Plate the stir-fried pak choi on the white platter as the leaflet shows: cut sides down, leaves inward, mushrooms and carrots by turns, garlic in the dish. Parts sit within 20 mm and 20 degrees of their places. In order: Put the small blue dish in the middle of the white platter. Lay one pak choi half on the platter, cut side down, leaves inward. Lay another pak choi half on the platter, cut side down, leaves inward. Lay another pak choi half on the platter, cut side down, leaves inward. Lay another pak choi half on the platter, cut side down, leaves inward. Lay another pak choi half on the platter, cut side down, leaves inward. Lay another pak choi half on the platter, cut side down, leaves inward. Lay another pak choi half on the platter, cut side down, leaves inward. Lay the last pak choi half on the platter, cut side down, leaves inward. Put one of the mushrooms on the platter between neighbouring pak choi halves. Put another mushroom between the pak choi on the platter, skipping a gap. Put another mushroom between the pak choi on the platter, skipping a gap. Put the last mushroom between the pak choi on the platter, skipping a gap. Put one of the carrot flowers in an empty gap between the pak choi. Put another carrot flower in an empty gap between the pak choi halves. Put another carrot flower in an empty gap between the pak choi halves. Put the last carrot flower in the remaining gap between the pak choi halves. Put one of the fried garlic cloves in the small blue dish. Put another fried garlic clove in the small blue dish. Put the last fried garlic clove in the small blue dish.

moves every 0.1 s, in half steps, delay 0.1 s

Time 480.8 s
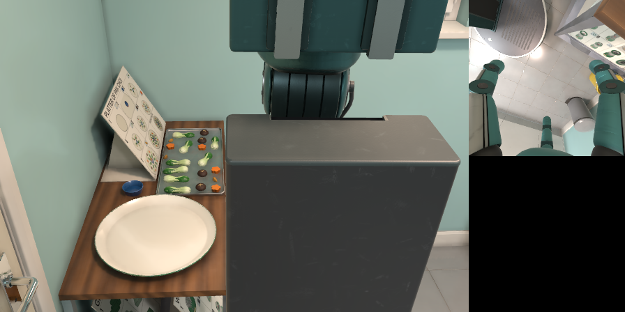C533 R532734453500600500500500600148t500416653i573542653m427542653e524650410

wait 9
R500500500500496500500
R498498501500482500500t500506500i495497500m505497500
R494496501500462500500t500512500i490494500m510494500
R491490505500446500500t500511500i490494500m510494500
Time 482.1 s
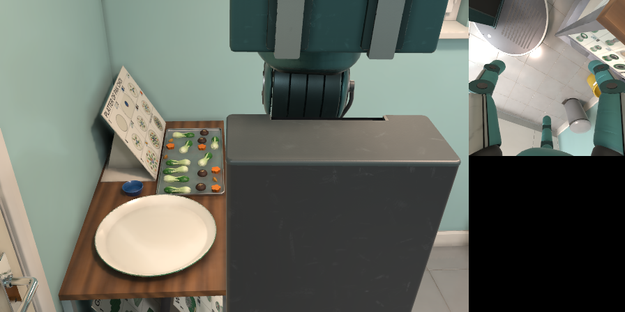C533 R532734453500600500491500600145t500419653i570540653m430540653e524650410

R490484506500436500500t500509500i491495500m509495500
R491476508500430500500t500506500i491495500m509495500
R492468509500430500500t500505500i491495500m509495500
R491460512500430500500t500505500i491495500m509495500
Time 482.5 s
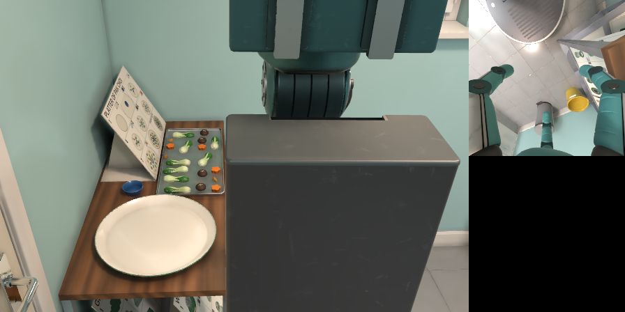C533 R530729454500600500445500584117t500432653i557533653m443533653e522650407

R490454515500430500500t500507500i491495500m509495500
R491446517500430500500t500508500i491495500m509495500
R491438521502430499500t500508500i492495500m508495500
R490430522500430500500t500508500i496498500m504498500
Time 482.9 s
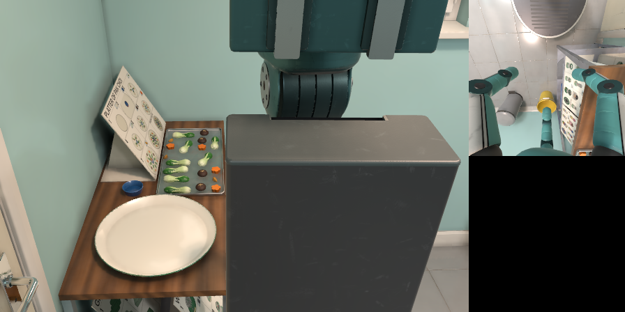C533 R528719458500600500411500545096t500440653i547527653m453527653e521651402

R491422524500430500500t500508500i497498500m503498500
R492414526500430500500t500497500
R491406528500430500500t500504499i488493498m512493498
R489400529500432500500t500502500i499500500m501500500
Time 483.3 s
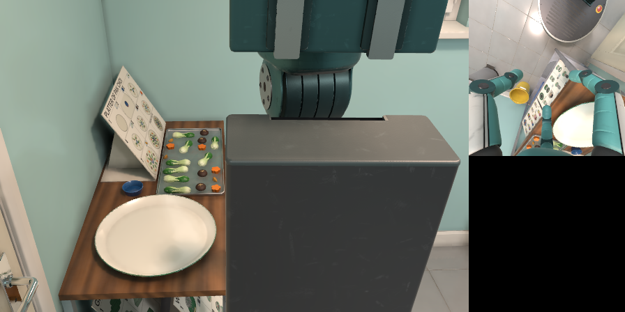C533 R526701463500600500400500494086t500445653i543525653m457525653e521652398

R488398532500434500500
R489396534500436500500t500503500
R489398534500440500500
R491410528500452500500
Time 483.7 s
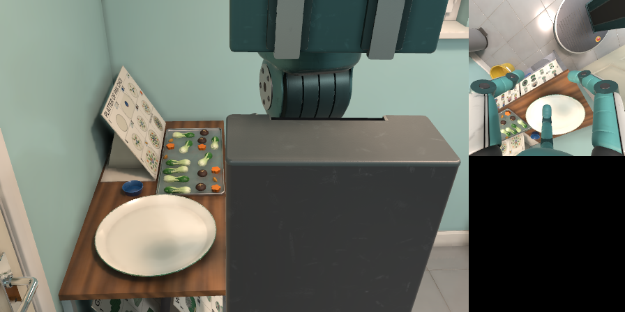C533 R523678470500600500415500448082t500449653i542524653m458524653e520651402

R494430522500462500500
R497462511498478501500
R499486503
hold
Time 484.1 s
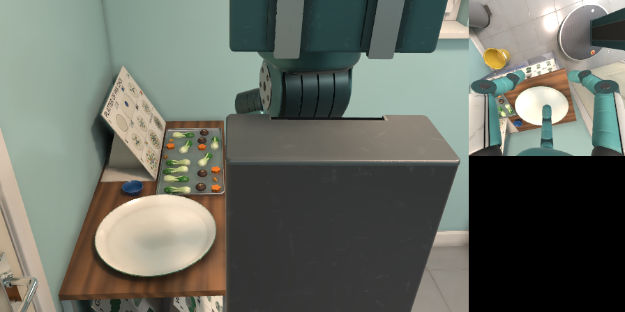C533 R522666474500600500429500429082t500450652i542524653m458524653e519650410

hold
hold
B500500496
B500500489
B500500479
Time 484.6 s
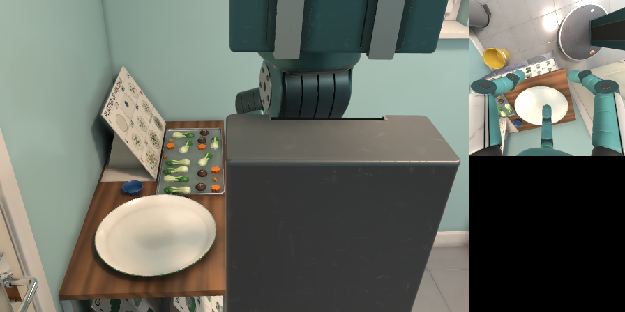C533 R523666473500600500429500430082t500450652i542524653m458524653e519649410

B500500471
B500500463
R503500501 B500500456
B500500449
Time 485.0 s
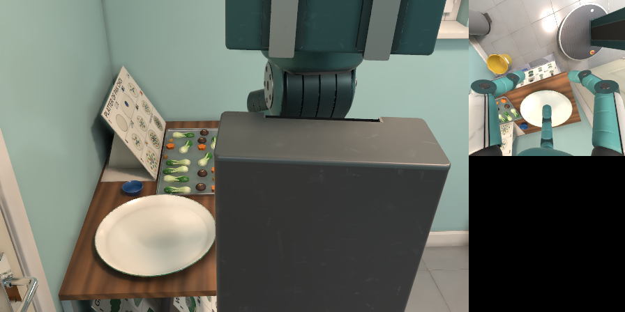C533 R531666473500600500423500436082t500450652i542524653m458524653e522650411

B500500443
B500500437
R502500499 B500500432
B500500427
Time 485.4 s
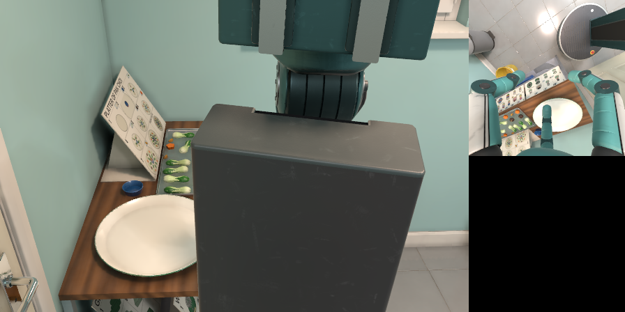C533 R548666470500600499414500449082t500450652i542524653m458524653e529649410

B500500423
B500500421
R500500500502502499500 B500500418
B500500417
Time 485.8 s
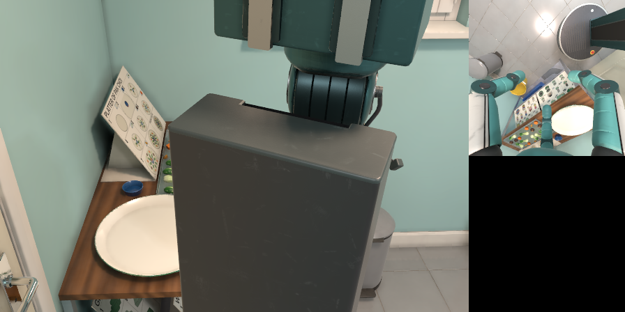C533 R570666461500600500405500470082t500450652i542524653m458524653e537650407

R499500498500500500500 B500500417
B500500417
B500500418
B500500420
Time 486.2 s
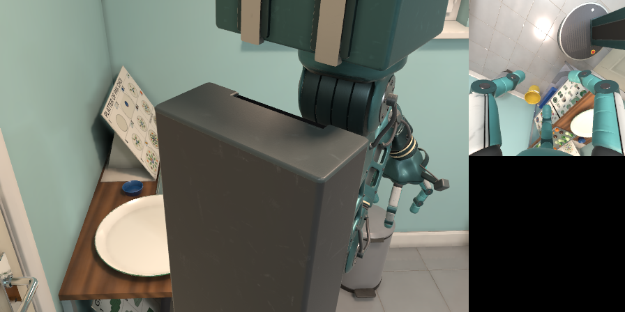C533 R591666447500600500400500496082t500450652i542524653m458524653e546650402

B500500423
B500500426
B500500431
B500500436
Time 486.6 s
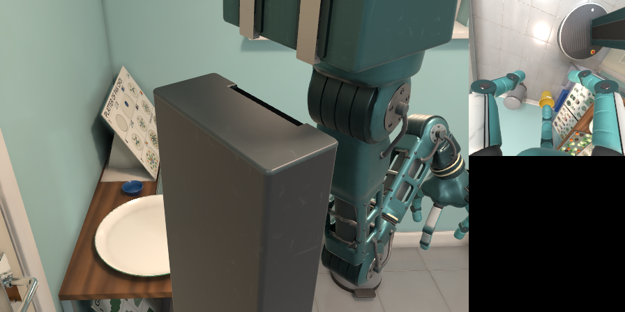C533 R607666429500600500402500519082t500450652i542524653m458524653e552650396

B500500442
B500500448
B500500456
R499500503 B500500464
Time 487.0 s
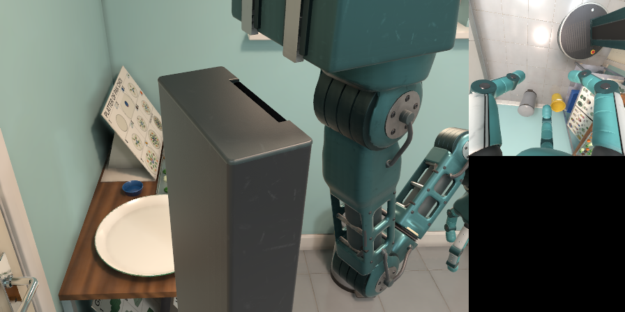C533 R616666412500600500407500536082t500450652i542524653m458524653e556650390

B500500471
B500500479
B500500487
hold
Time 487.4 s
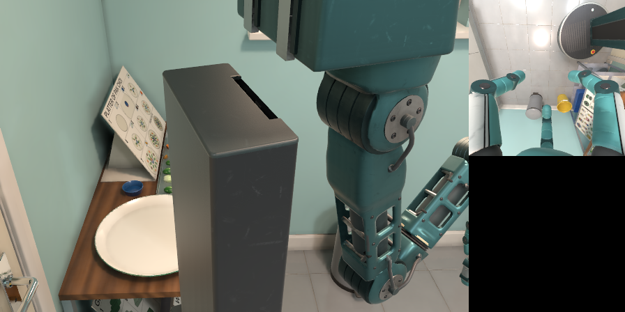C533 R619666404500600500410500545082t500450652i542524653m458524653e558650387

B503500503
B508500511
R501500502 B514500518
B519500525
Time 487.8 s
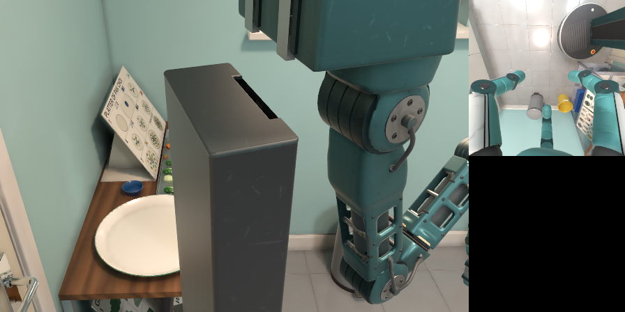C533 R620666404500600500410500544082t500450652i542524653m458524653e559650387

R505502504 B524501531
R504502502500498500500 B529501538
B533501542
R499500503 B538502547
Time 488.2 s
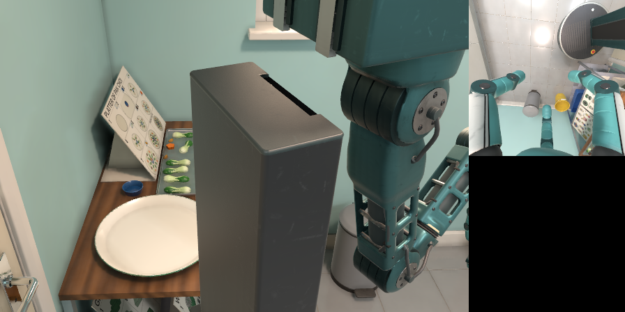C533 R626666417500600500406500535082t500450652i542524653m458524653e567650394

B542502554
B547503558
B551503563
B554503567
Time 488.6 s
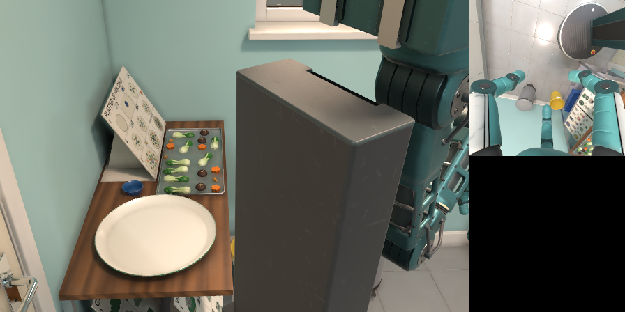C533 R634666440500600500402500520082t500450652i542524653m458524653e579650408

B557504571
B559504575
B562505577
B564505580
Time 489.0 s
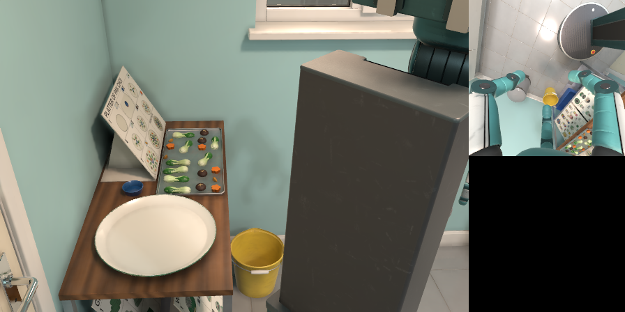C533 R639666472500600500400500498082t500450652i542524653m458524653e592650430

B565505581
B566505582
B567506583
B568506584
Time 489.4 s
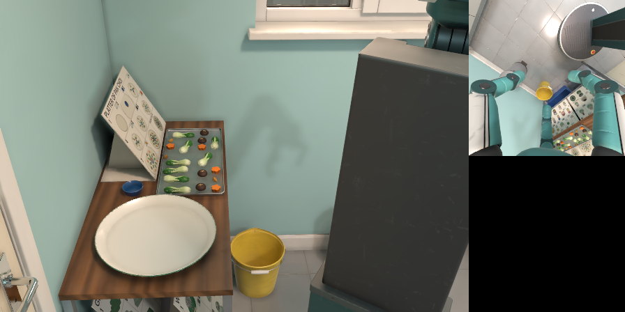C533 R636666510500600500403500474082t500450652i542524653m458524653e601650457

B567506583
B566506582
B565506581
B564505578
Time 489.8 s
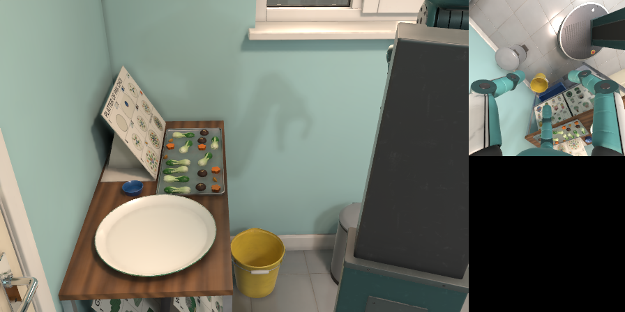C533 R623666548500600500413500450082t500450652i542524653m458524653e603650487

B562505575
B560505574
B557505571
B554504566
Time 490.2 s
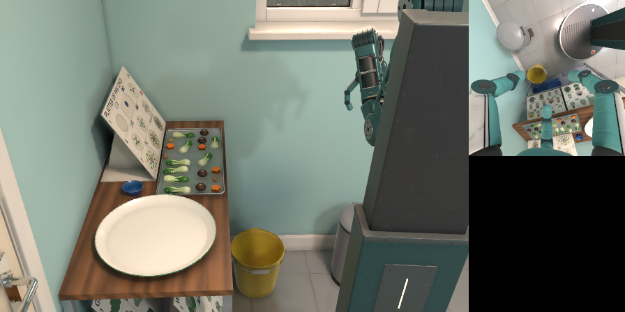C533 R603666578500600500428500431082t500450652i542524653m458524653e598650515

B550504561
B546504557
B543503551
B538503543
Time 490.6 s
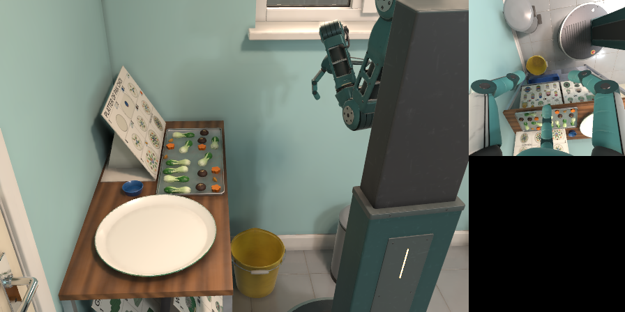C533 R580666599500600500443500418082t500450652i542524653m458524653e588650536

B534502538
B529502532
B524501525
B519501518
